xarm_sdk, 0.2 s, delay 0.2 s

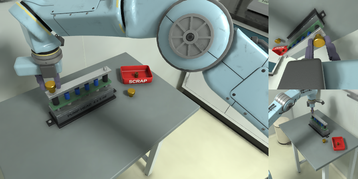R 718 222 152, 0 0 -100, 46 89 0, 28. Camera 297 335 527, 50 -52 -69, -65 -75 8
arm.set_servo_cartesian([717.7, 222.4, 152.2, -180.0, 0.1, 152.6])
arm.set_gripper_position(335)

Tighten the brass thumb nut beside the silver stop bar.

arm.set_servo_cartesian([711.7, 230.2, 152.2, -180.0, 0.0, 110.6])
arm.set_gripper_position(223)
